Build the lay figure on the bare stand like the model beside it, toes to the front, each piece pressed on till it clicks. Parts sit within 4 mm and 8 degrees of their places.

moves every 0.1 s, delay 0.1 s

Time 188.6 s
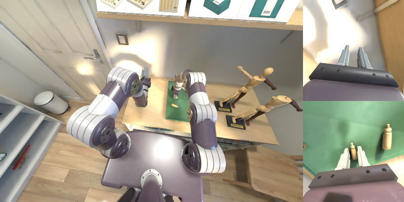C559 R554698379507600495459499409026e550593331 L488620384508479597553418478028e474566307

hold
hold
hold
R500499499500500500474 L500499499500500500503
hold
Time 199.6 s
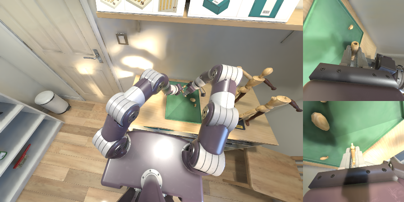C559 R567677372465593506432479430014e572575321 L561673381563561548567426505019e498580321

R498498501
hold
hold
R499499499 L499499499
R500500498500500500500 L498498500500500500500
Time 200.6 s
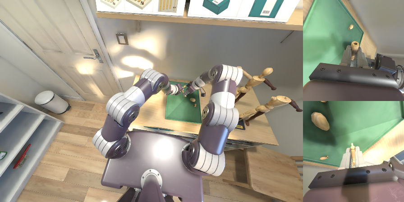C559 R567677372464593507432479430014e572575321 L561672381563562548568427505019e498580321

hold
hold
hold
R501492498
R505482497
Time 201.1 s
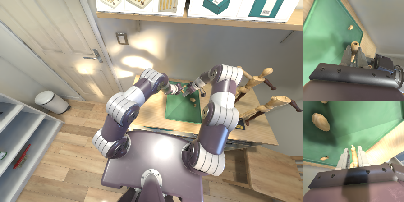C559 R567678372465593507432480430026e572575321 L561672382563561548568427505019e498580321

R509478500500497498500 L499499499
R510483504502492494500
R511492512504485489500
R512501520506477484500
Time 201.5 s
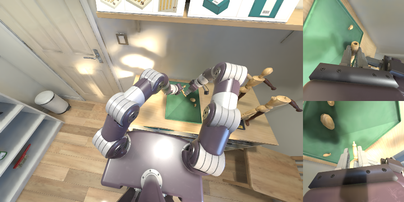C559 R571671372468595506435483426026e572571319 L561672382563561548568427505019e498580321

R514508526507471479500
R514511531508466475500
R512512535508463474500
R510512537508461473500
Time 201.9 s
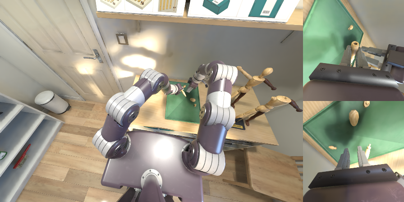C559 R576673380488599506460501408026e567576323 L561672382563561548568427505019e498580321

R508512537507460473500
R504510537505459473500
R500509534503461475500
R497508532502463477500
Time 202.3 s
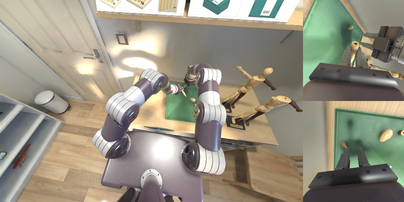C559 R581679397521596520526514405026e560585329 L561672382563561548568427505019e498580321

R495509526502468480500
R493510521502474484500
R494512513501483490500
R496516506500492495500
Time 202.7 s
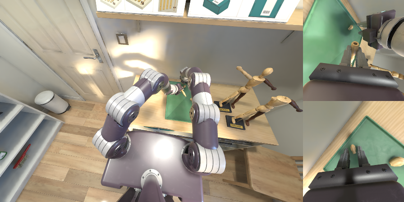C559 R580683409535587534569501427026e555594331 L561672381563561548568427505019e498580321

R498515501501497498500
R499508499
hold
hold
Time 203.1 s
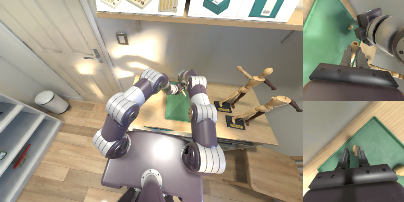C559 R579689411536585538574498433026e554599332 L561672381563561548568427505019e498580321

hold
hold
R504506500500501500503
R508513502
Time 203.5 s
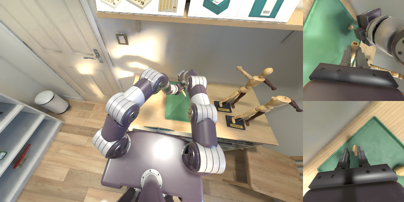C559 R579689411536585538574498433026e554599332 L561672382563561548568426505019e498580321

R509517504501500499500
R508516506
R505512505
R503507502
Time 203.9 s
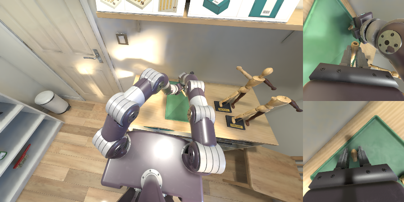C559 R583696413537585538574498432029e556608333 L561672382563561548568427505019e498580321

hold
hold
R499499499
hold
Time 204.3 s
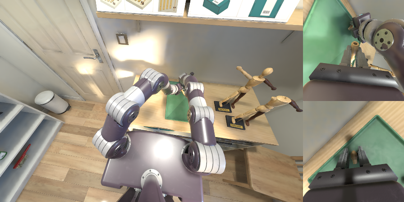C559 R584698414537585538574498432029e556612333 L561672382563561548568426505019e498580321

hold
hold
hold
hold
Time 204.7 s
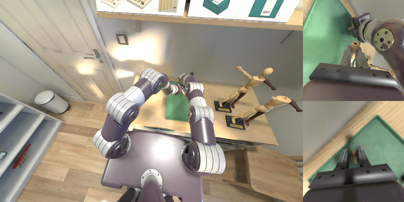C559 R584698414537585538574498432029e556612333 L561672382563561548568426505019e498580321

hold
hold
hold
hold
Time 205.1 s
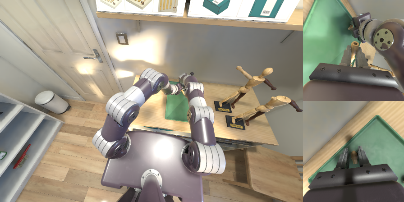C559 R584698414537585538574498432029e556612333 L561672382563561548568426505019e498580321

hold
hold
hold
hold
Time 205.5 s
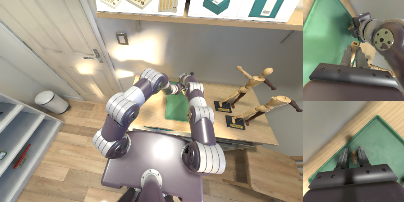C559 R584698414537585538574498432029e556612333 L561672382563561548568426505019e498580321

R499499499500500500470
hold
hold
hold
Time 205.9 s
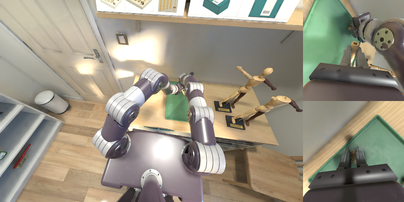C559 R583698414537585538574498432019e556612333 L561672382563561548568426505019e498580321

R499498498 L499499499500500499500
R499490498 L496499498495496494500
R498480498 L493499497489491488500
R496474501502500501500 L489499496482485480500
R494475505505499501500 L485499494476481474500
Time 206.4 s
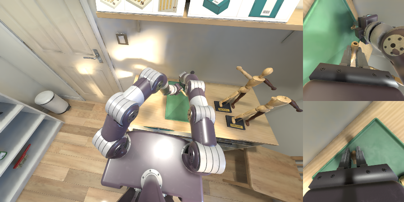C559 R583693414537585539574499432019e556608333 L559672381566559547558420519019e497580321

R488478514510496502500 L483498493472479471500
R481481523516493505500 L482497493469479469500
R471482527519489510500 L482496492467480468500
R463482527520485514500 L482496491466481468500
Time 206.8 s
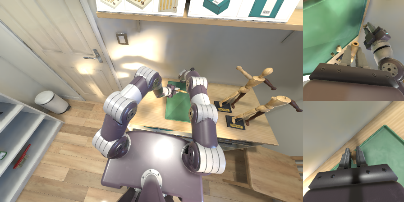C559 R579685420531580551577510437019e555601332 L554671379573550546517421559019e493580325

R459476525521483517500 L482495491464482468500
R460472521521482518500 L482494492464483468500
R462468515519482519500 L482492491464484468500
R463467508515483520500 L482492492465485469500
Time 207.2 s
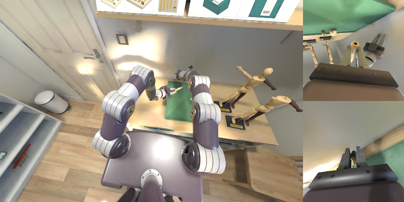C559 R561675432497562578582546466019e557598331 L545669375582536545464471589019e488582328

R460466499510481521500 L482490493465486469500
R455467491506478522500 L483489494466488470500
R453469481501476522500 L485488495467490471500
R455472474497475521500 L487487498469491472500
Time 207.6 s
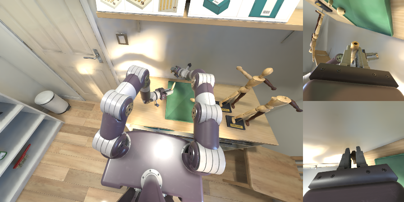C559 R544661432459545579569572495019e560594331 L538665372586522546449535578019e483584331

R459475468492475519500 L488484500469493471500
R462477465489476517500 L489481502468494469500
R469481467488480513500e502502501 L490479503467496469500e493502509
R476485469489484509500 L490477505468497468500
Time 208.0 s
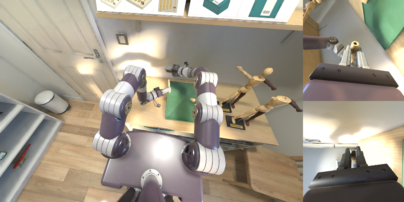C559 R528651420426538556548588505019e562591330 L533658373587508548467583546019e479585333

R486489472491489506500 L492477506471499470500
R494493476495493503500 L494479506476500475500
R499496481 L496484504482501481500
R502498486 L497488502487501486500
